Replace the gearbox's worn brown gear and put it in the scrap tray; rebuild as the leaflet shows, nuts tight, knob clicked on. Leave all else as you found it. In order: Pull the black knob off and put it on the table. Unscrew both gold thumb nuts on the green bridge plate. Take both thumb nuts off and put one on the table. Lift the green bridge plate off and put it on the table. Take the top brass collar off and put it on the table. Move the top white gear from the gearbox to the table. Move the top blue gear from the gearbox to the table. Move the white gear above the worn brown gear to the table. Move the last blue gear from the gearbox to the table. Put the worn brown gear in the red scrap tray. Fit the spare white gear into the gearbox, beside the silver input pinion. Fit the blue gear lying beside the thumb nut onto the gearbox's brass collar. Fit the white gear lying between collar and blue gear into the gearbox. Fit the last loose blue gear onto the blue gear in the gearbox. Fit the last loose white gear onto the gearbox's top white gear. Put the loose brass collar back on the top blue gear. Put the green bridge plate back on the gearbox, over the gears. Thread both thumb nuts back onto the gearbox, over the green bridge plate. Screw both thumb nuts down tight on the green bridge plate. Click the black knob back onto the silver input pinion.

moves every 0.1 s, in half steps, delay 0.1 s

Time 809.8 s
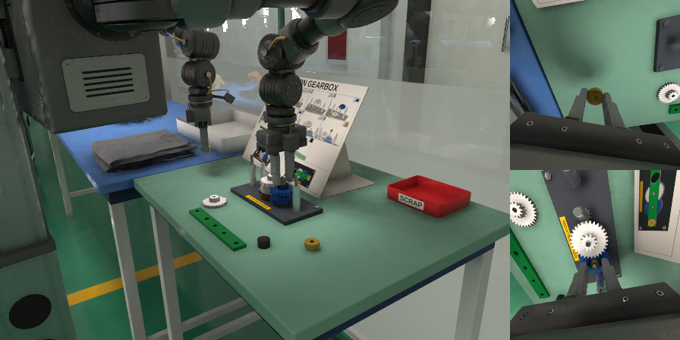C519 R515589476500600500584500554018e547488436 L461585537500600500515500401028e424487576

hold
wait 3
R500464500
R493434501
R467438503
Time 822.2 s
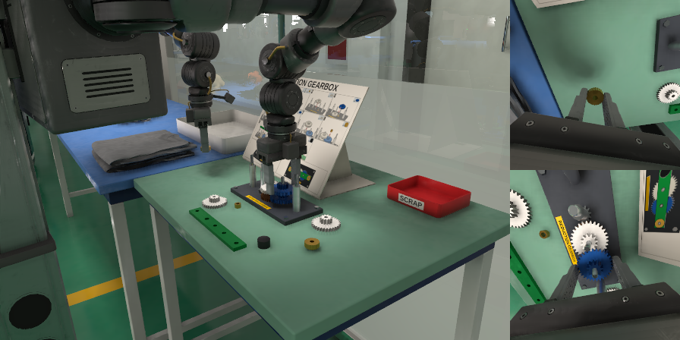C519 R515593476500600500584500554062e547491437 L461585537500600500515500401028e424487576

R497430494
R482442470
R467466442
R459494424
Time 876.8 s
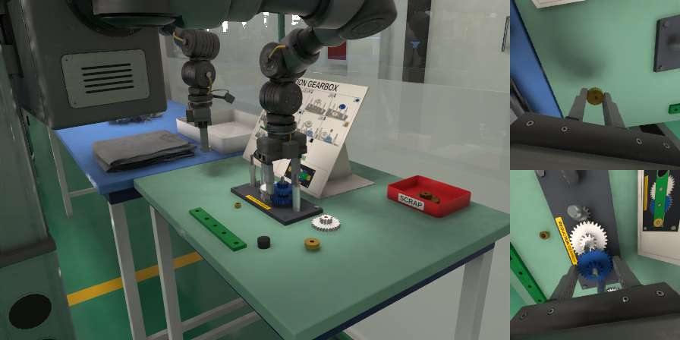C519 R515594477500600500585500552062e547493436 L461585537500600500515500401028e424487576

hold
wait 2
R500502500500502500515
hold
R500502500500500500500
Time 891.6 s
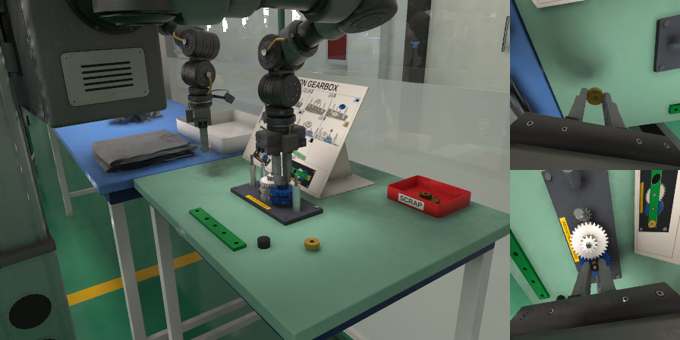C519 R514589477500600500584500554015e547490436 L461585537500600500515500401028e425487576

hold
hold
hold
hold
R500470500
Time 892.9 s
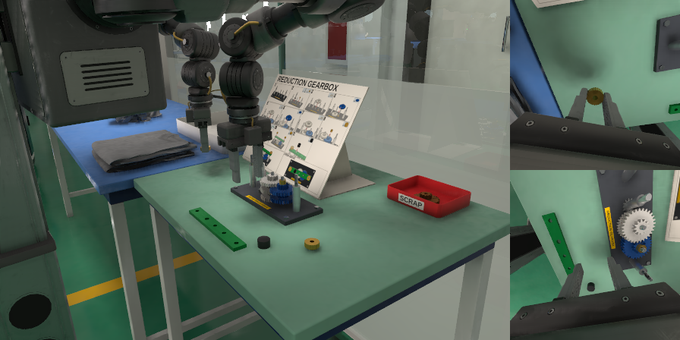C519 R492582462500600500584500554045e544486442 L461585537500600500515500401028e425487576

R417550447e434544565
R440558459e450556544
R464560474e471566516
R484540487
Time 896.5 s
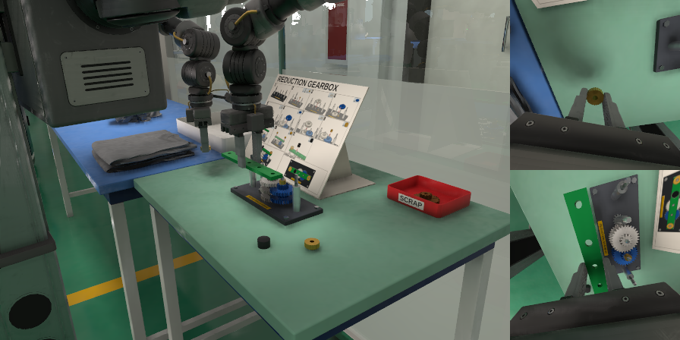C519 R498575474500600499584501554030e541477445 L461585537500600500515500401028e425487576

R558508557
R543528543
R523524521
hold
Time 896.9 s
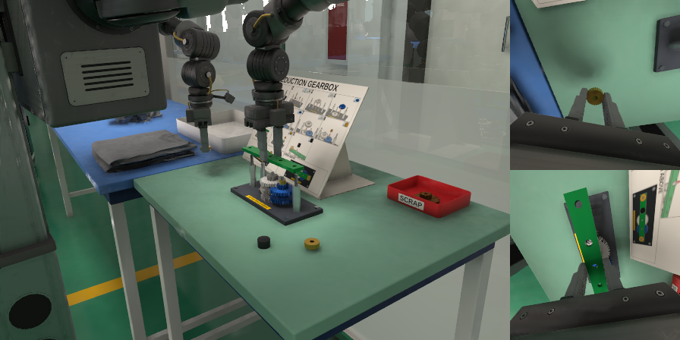C519 R509577485499600499584501554030e542477444 L461585537500600500515500401028e425487576

R498500499
hold
hold
hold
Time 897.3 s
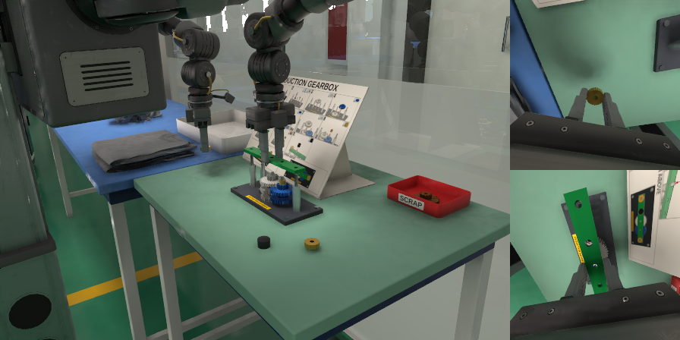C519 R509577485500600500584500554030e542478444 L461585537500600500515500401028e425487576

R500506500
R498510499
R498514499
R500512500
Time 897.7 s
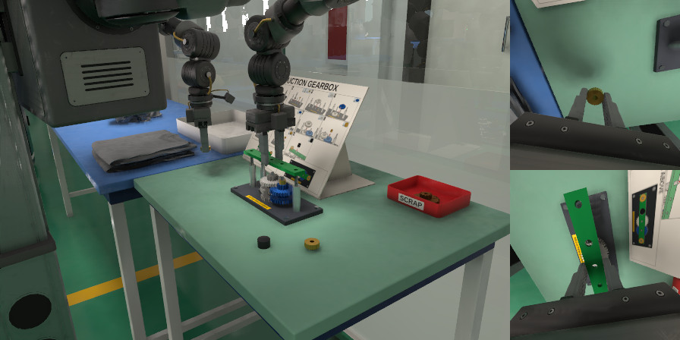C519 R509579485500600500584500554030e542479444 L461585537500600500515500401028e425487576

R500508500
hold
hold
hold
R500508500
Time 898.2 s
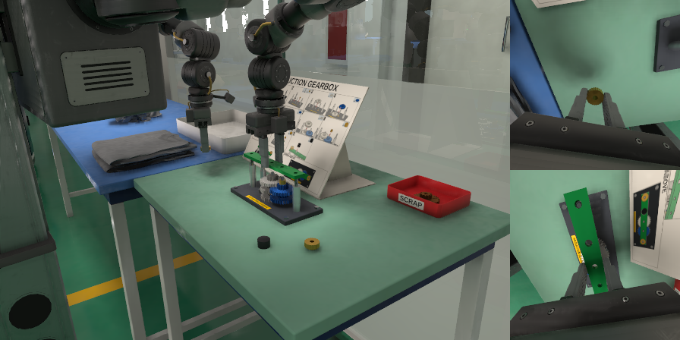C519 R509581485500600500584500554030e542481444 L461585537500600500515500401028e425487576

R500518500
R500522500
R500518500
R500514500
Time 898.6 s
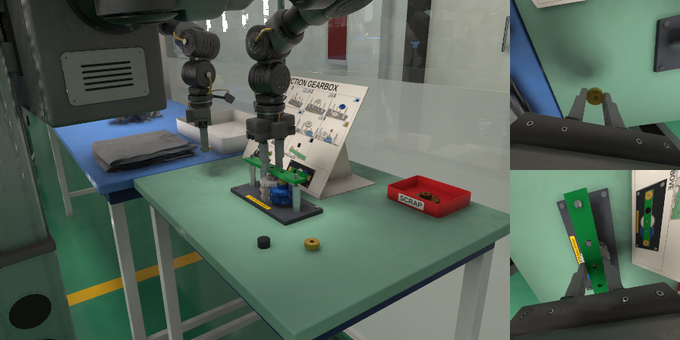C519 R509584485500600500584500554030e541483445 L461585537500600500515500401028e425487576

R499512497
R500508500
hold
hold
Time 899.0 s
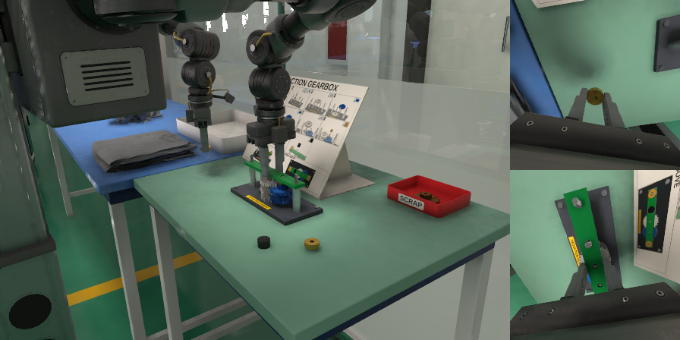C519 R509587485500600500584500554030e541485445 L461585537500600500515500401028e425487576

hold
R498502499500500500515
hold
hold
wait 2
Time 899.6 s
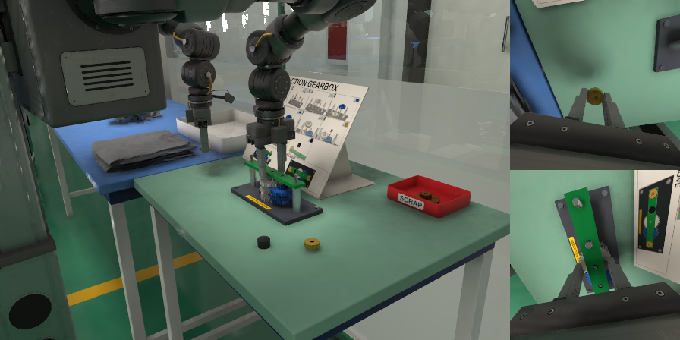C519 R509587485500600500584500554045e541486445 L461585537500600500515500401028e425487576

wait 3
R500468500
R503440495
R511444465
R517466432500500500500e533462450
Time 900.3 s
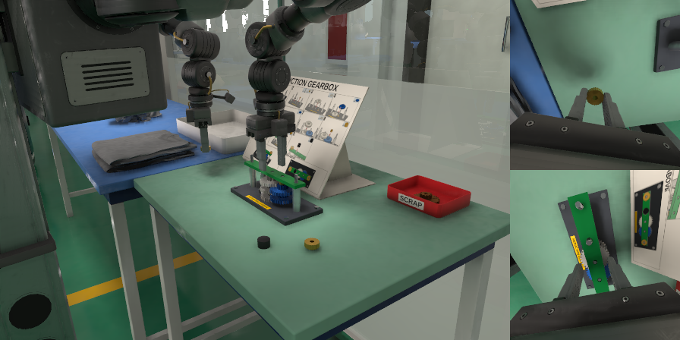C519 R509581485500600500584500554045e542481444 L461585537500600500515500401028e425487576

R526482412e542476434
R528494404
R529500402
R528504404
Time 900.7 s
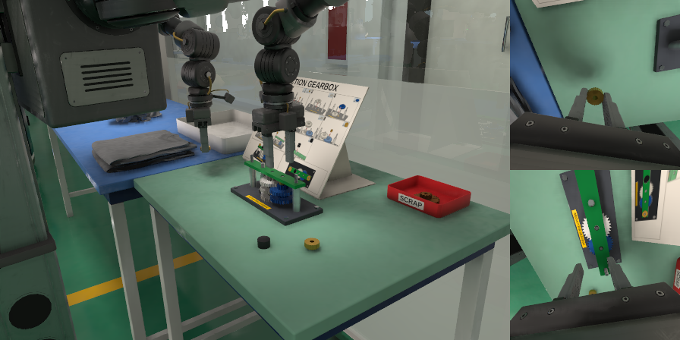C519 R514576468500600500584500554045e550476431 L461585537500600500515500401028e425487576

R527510406
R524518407
R525528409e525522418
R526540412e522532415
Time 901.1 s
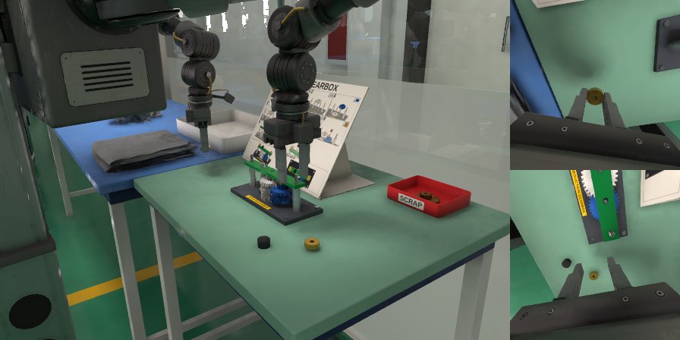C519 R519578448500600500584500554045e558478413 L461585537500600500515500401028e424487576

R524554420e517542421
R518564431
R514566451
R509556475
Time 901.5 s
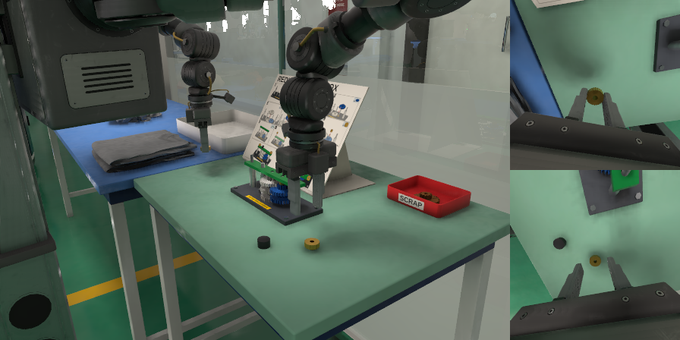C519 R524589431500600500584500554045e562487396 L461585537500600500515500401028e424487576

R503536490e499538481
hold
hold
hold
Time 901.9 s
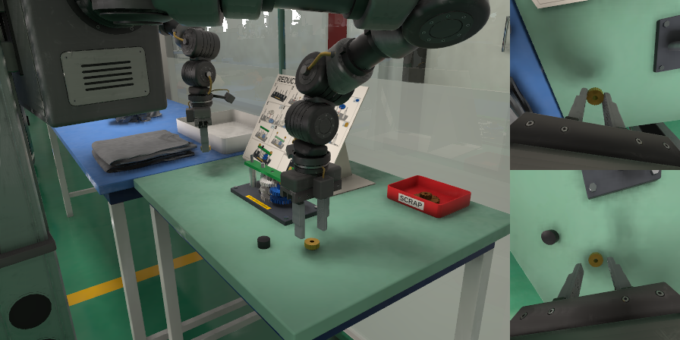C519 R525597428500600500584500554045e562494391 L461585537500600500515500401028e425486576

R502524501
R504548500
R503542499
R500520500
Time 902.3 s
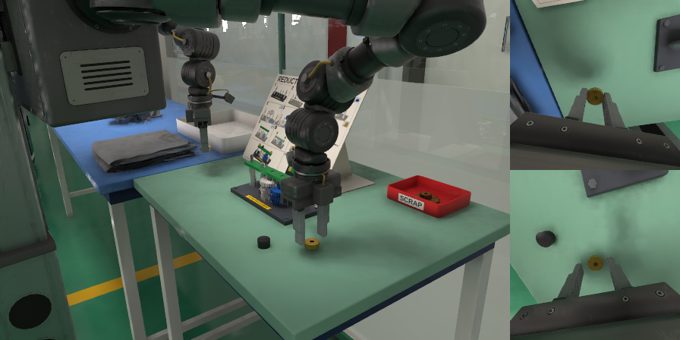C519 R526602428500600500584500554045e561498391 L461585537500600500515500401028e425487576

R500506500
R500502500
hold
R500500500500500500460
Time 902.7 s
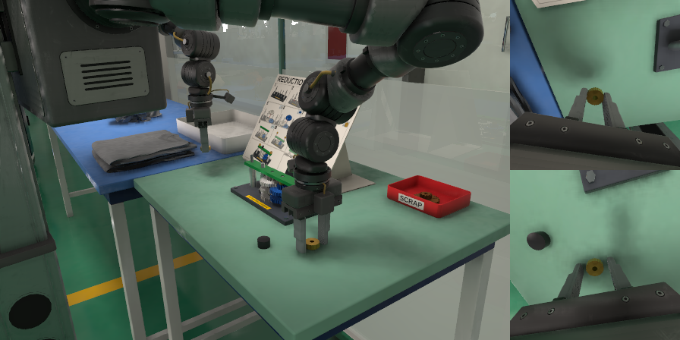C519 R526604428500600500584500554045e561500391 L461585537500600500515500401028e425487576

R500500500500500500460
R500500500500500500460
R498498499500500500472
hold
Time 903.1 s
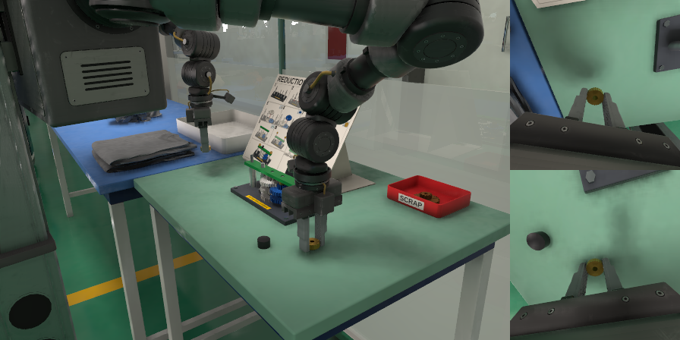C519 R526605428500600500584500554028e561500391 L461585537500600500515500401028e425487576

R500500500
hold
hold
hold
R500484500 L523488478
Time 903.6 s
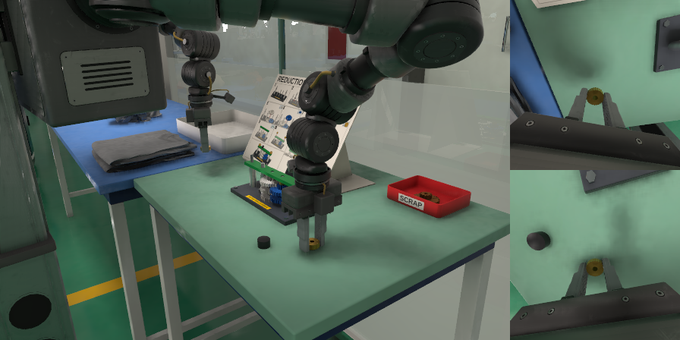C519 R526605428500600500584500554028e561500391 L461585537500600500515500401028e425487576

R499464502 L547474457
R499436506 L566464442
R499414515 L573462434
R496408538 L575462431
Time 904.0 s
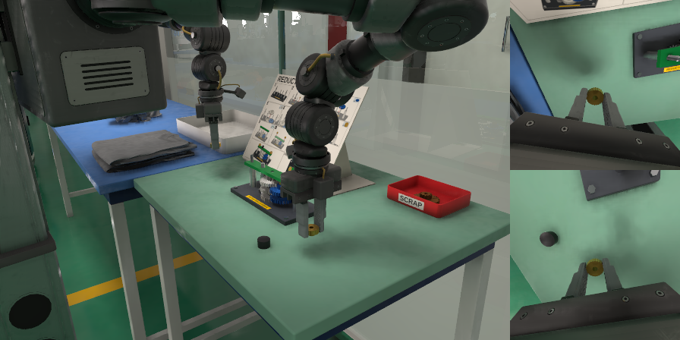C519 R526595429500600500584500554028e562495391 L472579528500600500515500401028e435484571

R492416563 L575466431
R490428583 L576474433e575478435
R489440594e480446586 L575486435
R488458600e476456589 L561508444
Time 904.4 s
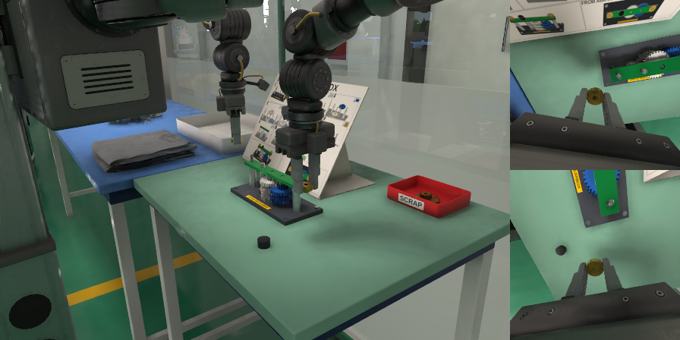C519 R524578443500600500584500554028e561482402 L488573513500600500515500401028e452480558

R489472603e472472587 L547526457
R488506588 L523526478
R492526568 L507510495
R495524536
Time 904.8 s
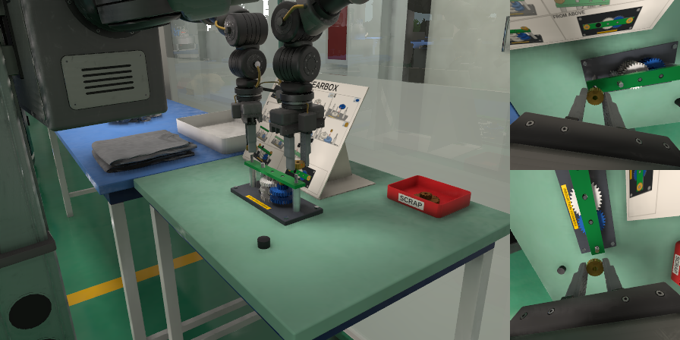C519 R522575463500600499584501554028e555476420 L496577506500600500515500401028e461482548

hold
hold
hold
R500500500
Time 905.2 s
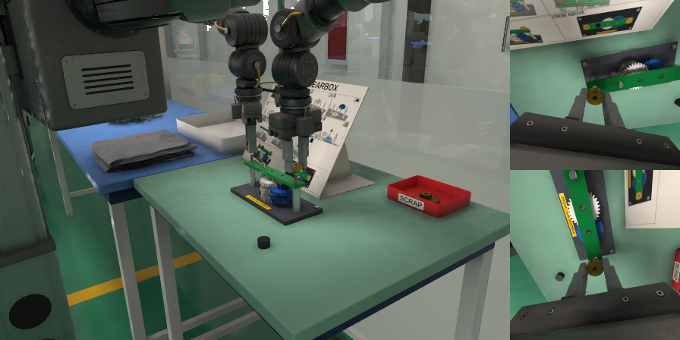C519 R521577465500600500584500554028e554479423 L496577505500600500515500401028e461483548

hold
R499502502 L499500502
L499500502
R500500500
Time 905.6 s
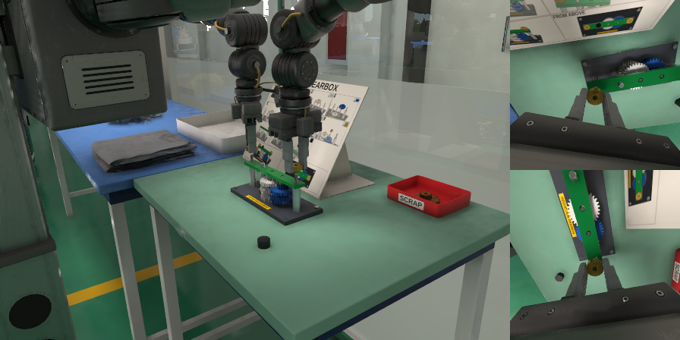C519 R521578466500600500584500554028e554479423 L496577506500600500515500401028e461483548

hold
hold
R500504500 L500504500
R500510500 L500510500
R500514500 L498514499
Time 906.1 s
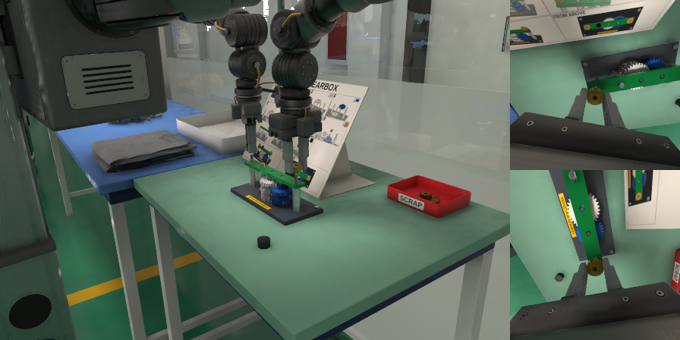C519 R522578466500600500584500554028e554479424 L496577506500600500515500401028e461483548

R500514500 L500512500
L500508500
hold
hold
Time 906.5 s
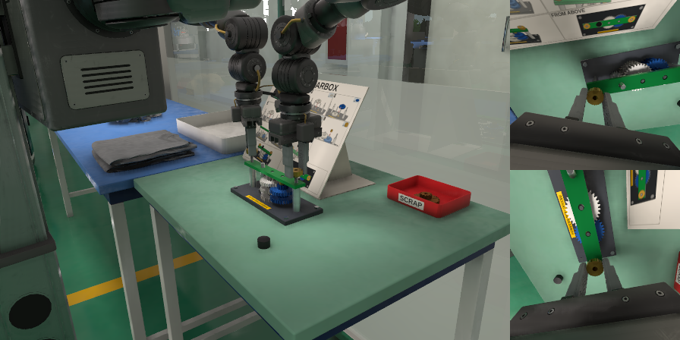C519 R521581466500600500584500554028e554482424 L496579506500600500515500401028e461484548

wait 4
L500498500
L500490500
L500488500
hold
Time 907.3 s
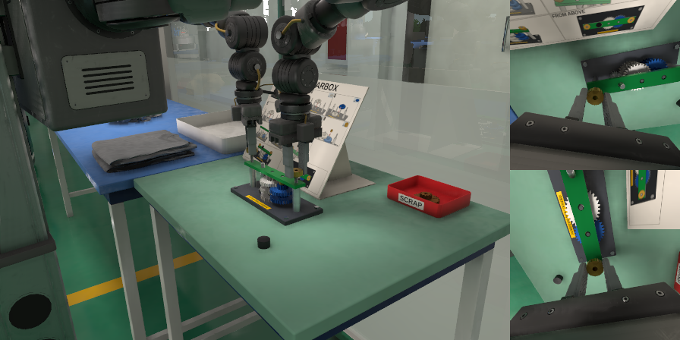C519 R522581466500600500584500554028e554481424 L496578506500600500515500401028e461484548

R500498500
hold
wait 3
R500500500 L501500498
hold
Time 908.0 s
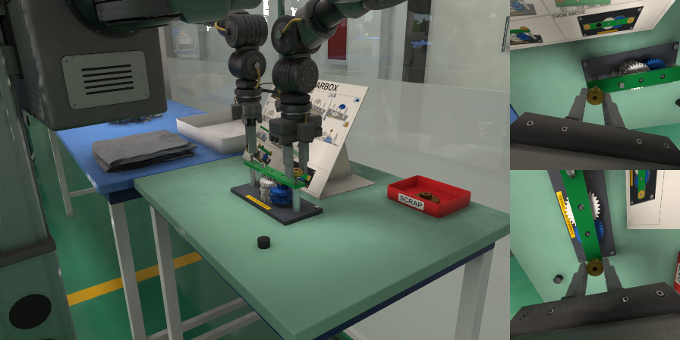C519 R522580466500600500584500554028e554481424 L496577506500600500515500401028e461483548

hold
hold
L498502499
L498506499
L498506499
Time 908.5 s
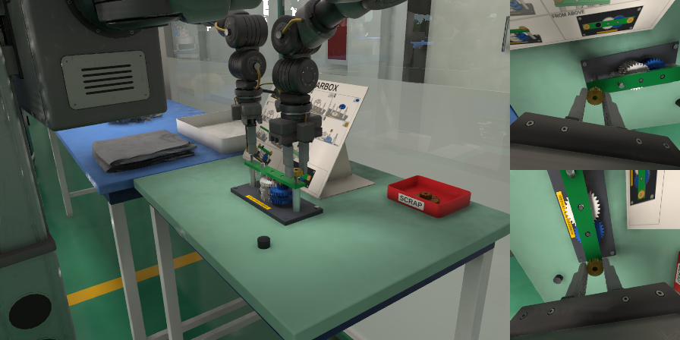C519 R522581466500600500584500554028e554481424 L496578506500600500515500401028e461483548

L500504500
hold
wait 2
L500502500
L500504500
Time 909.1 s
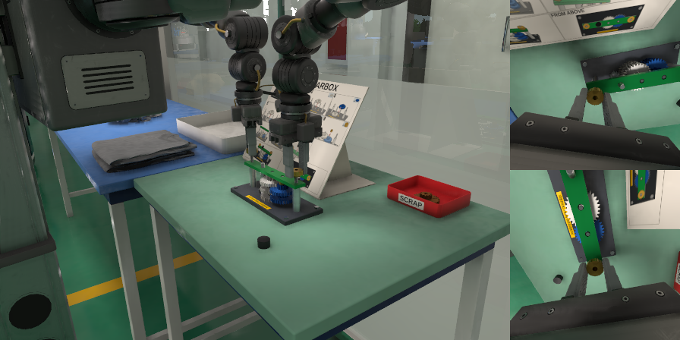C519 R522581466500600500584500554028e554481424 L496579506500600500515500401028e461484548

L500506500
L500506500
hold
L500502500
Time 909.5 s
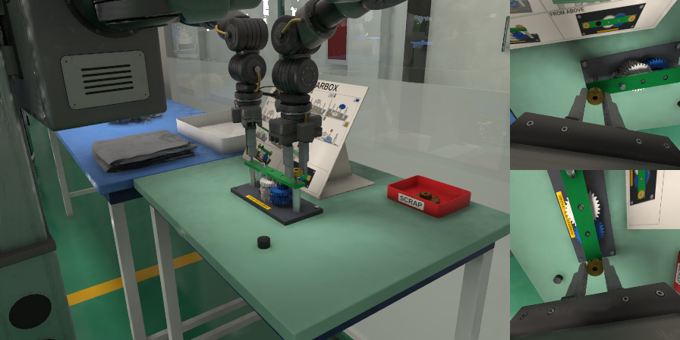C519 R522581466500600500584500554028e554481424 L496580506500600500515500401028e461485548

L500502500
L500504500
L500506500
L500506500
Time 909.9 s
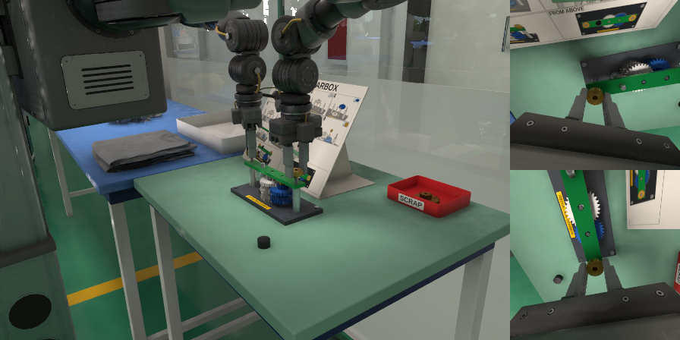C519 R522581466500600500584500554028e554481424 L496580506500600500515500401028e461486548

L500506500
L500504500
L500504500
L500506500
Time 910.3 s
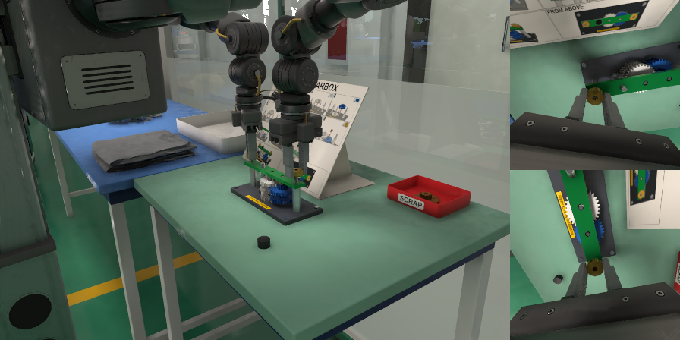C519 R522581466500600500584500554028e554481424 L496582506500600500515500401028e461487548

L500506500
L500506500
L500506500
hold
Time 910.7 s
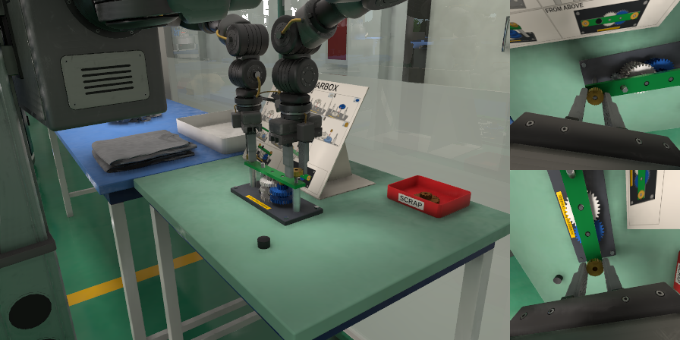C519 R522580466500600500584500554028e554481424 L496583505500600500515500401028e461487548

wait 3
L501506503
L502506501
L503504499
L501506498
hold
hold
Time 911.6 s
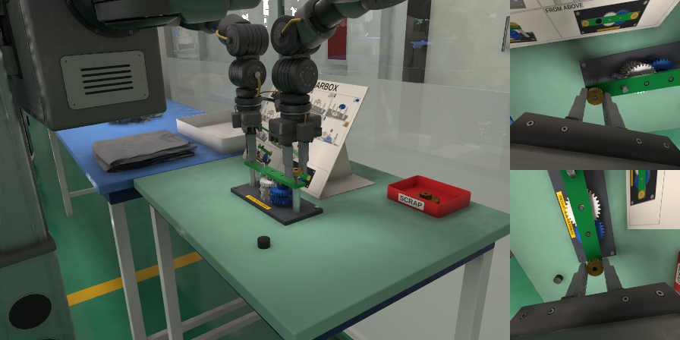C519 R522581466500600500584500554028e554481424 L496583505500600500515500401028e462487548

L498506499
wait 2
L497504501
L496506503
hold
L498506504
L500506504
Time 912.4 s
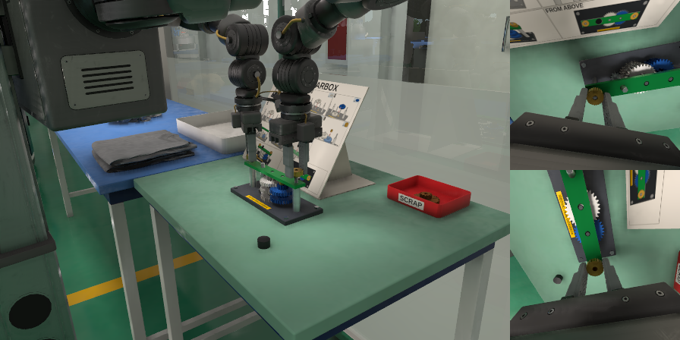C519 R522581465500600500584500554028e554481424 L496583505500600500515500401028e461487548

hold
L502506505
L503506504
L505506503
hold
L504506502
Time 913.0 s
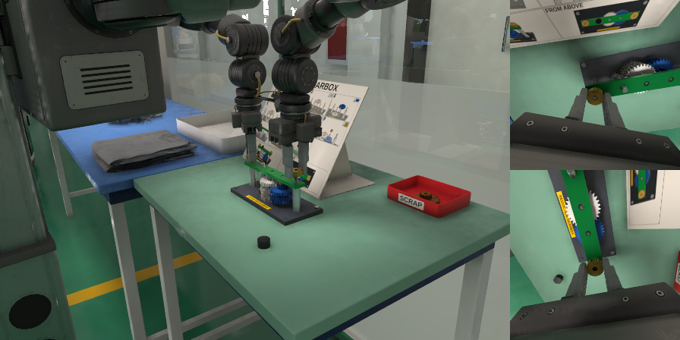C519 R521580465500600500584500554028e554481424 L496583505500600500515500401028e461488548

L504506500
L505506498
hold
L505506496
L503506495
L501506494
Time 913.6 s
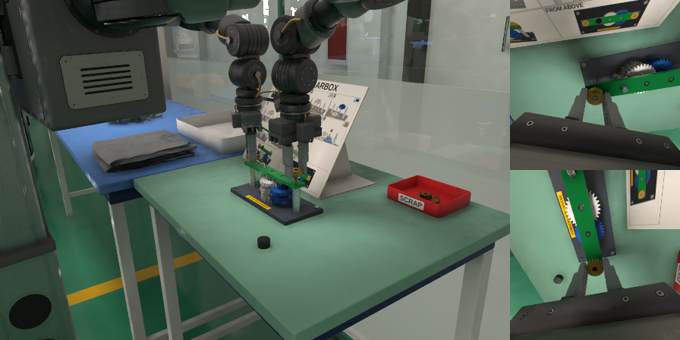C519 R521580466500600500584500554028e554481424 L496583505500600500515500401028e462488548

hold
L498504495
L497504494
L495506493
L494506495
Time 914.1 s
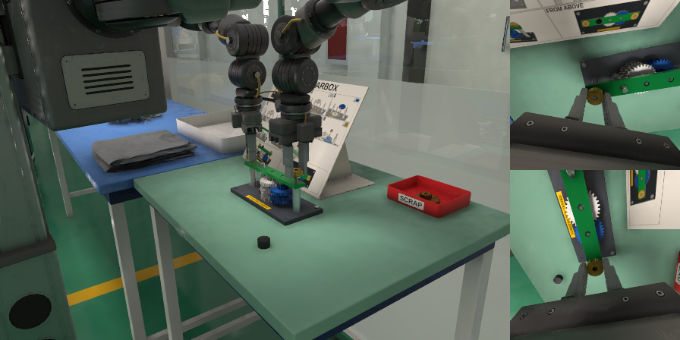C519 R522581466500600500584500554028e554481424 L496583505500600500515500401028e462488548

L493506496
L492506498
hold
L491506500
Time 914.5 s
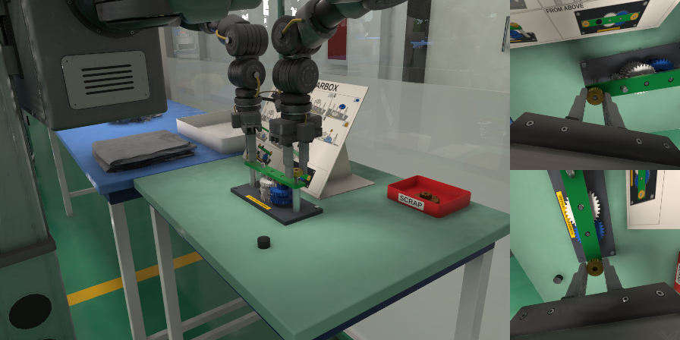C519 R522581466500600500584500554028e554481424 L496583505501600500515500401028e461488548

L490506502
L491506504
L493506505
L492508507
L494508508
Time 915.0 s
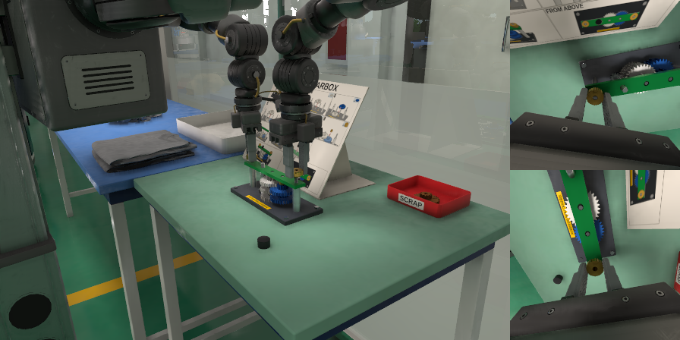C519 R522581465500600500584500554028e554481424 L496583505501600500515500401028e461488549

L494506511
L497508510
L499508511
L501506512
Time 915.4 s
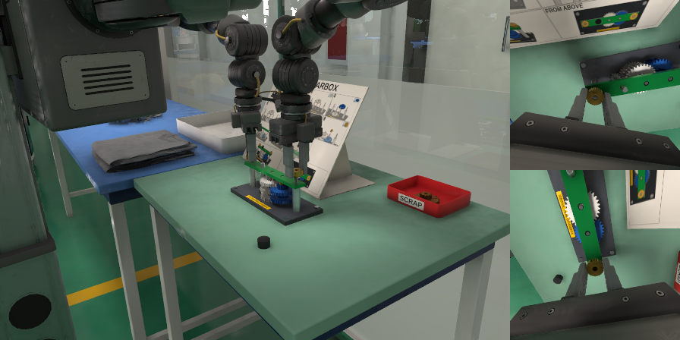C519 R522580465500600500584500554028e554481424 L496583505501600500515499401028e461488549

L502508513
L503508511
L504506509
L502506505
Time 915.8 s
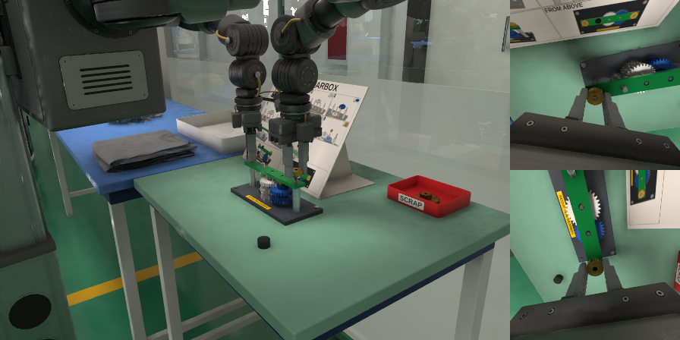C519 R521580465500600500584500554028e554481424 L496583505500600499515499401028e461488548

L501506503
L500506500
L499506497
L497506496
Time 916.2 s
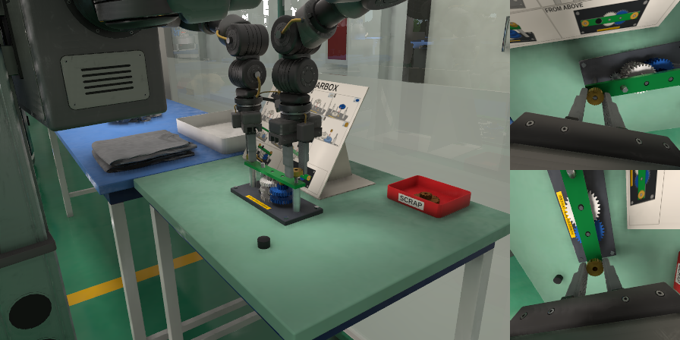C519 R522581466500600500584500554028e554481424 L496583505500600500515500401028e461488548

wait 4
L497506494
L497506492
L497506489
L495506488
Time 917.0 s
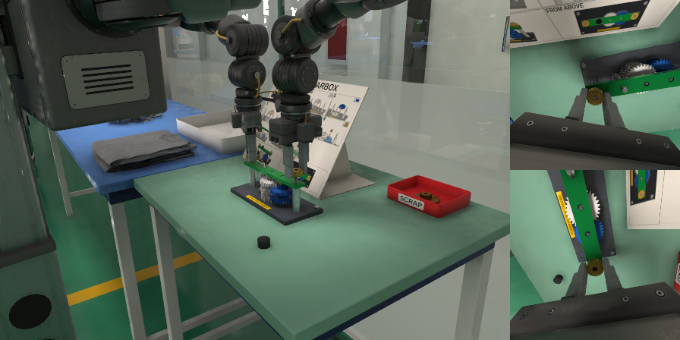C519 R522581466500600500584500554028e554481424 L496583505501600500516500401028e461488548

L494506486
L501498498500500500500
hold
hold
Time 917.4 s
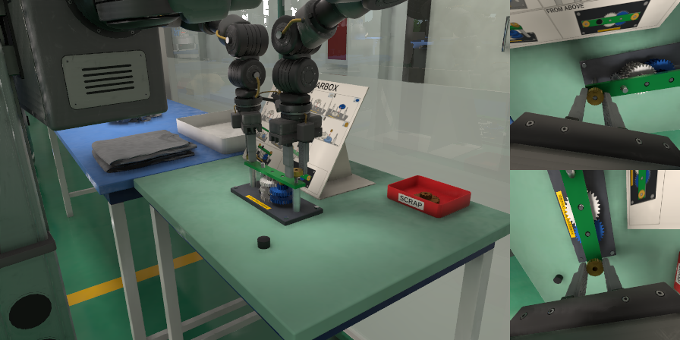C519 R522581466500600499584501554028e554481424 L496583505501600501516501401028e462488548

hold
hold
R499502497500452500500 L499496497
R499504497500404500500 L499492497497500501500
